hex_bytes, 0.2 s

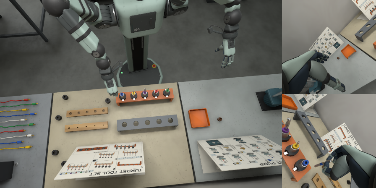R -149 861 320, -1 100 -1, 28 0 -96, 0, tips 14 29 91, 16 45 92, 5 37 57, -9 35 51. L 413 732 462, 0 100 0, -23 0 97, 81, tips 13 10 103, 18 -89 104, 3 -89 105, -11 -90 102. Base. Camera 1087, 0 94 34, 100 0 0

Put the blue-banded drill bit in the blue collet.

8F77B886C7FE8187DFFFF8008008008008008008008008008008008007F0801804800800800000800800800800800800800800800800800800800800800
